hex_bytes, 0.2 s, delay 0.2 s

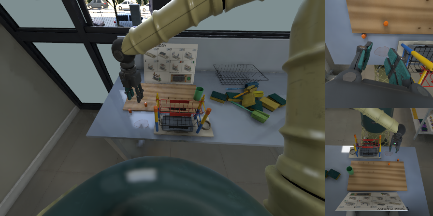R -145 403 426, 0 100 -1, 95 0 -32, 44. Camera 577, 0 76 65, 100 0 0

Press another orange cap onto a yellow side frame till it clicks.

83F6A49BF8078066BE9C3
